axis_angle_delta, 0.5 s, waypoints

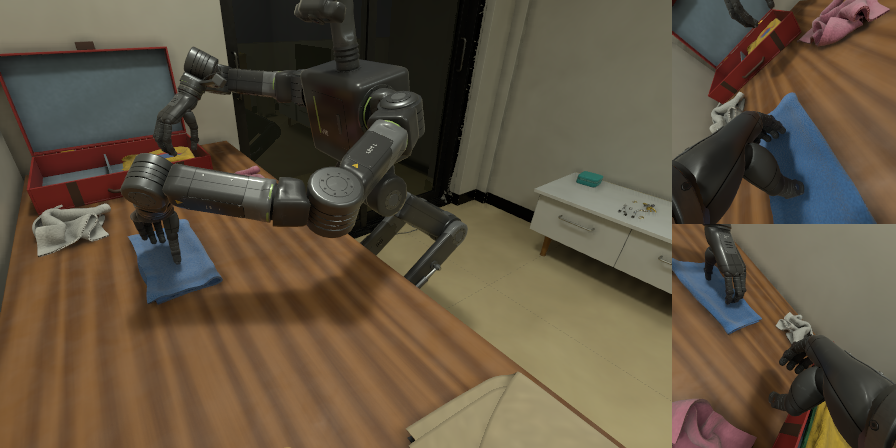R 479 -166 152, 0 0 -100, 96 29 0, 44, tips 15 17 125, 21 76 125, 4 77 125, -13 77 121, -28 79 109. L 592 115 35, 0 -1 -100, -1 100 -1, 80, tips 15 1 124, 21 -94 125, 4 -94 125, -13 -95 122, -28 -94 107. Base. Camera 652 851 471, -47 -72 -51, -84 54 0

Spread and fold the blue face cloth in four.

right position: 0.0 0.0 0.0; rotation: -0.31 0.26 0.91 0.7; gripper: 4.5; thumb: 0.0 0.0 0.0; index: 0.0 0.0 0.0; middle: 0.0 0.0 0.0; ring: 0.0 0.0 0.0; little: 0.0 0.0 0.0
left position: 0.0 0.0 -1.6; rotation: 0.07 -0.07 0.99 0.9; gripper: 8.0; thumb: 0.0 -0.1 0.0; index: 0.0 0.0 0.0; middle: 0.0 0.0 0.0; ring: 0.0 0.0 0.0; little: 0.0 -0.1 0.0
base: 0.0 0.0 0.0
